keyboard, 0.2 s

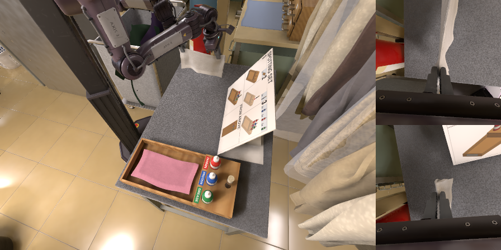R 123 514 758, 32 94 13, -34 24 -91, 4. L -56 514 831, 32 94 12, -34 24 -91, 4. Base. Camera 701, -5 83 56, 100 6 0

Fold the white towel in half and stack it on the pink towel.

R> x4 L> x4 B 2 0 -4.0
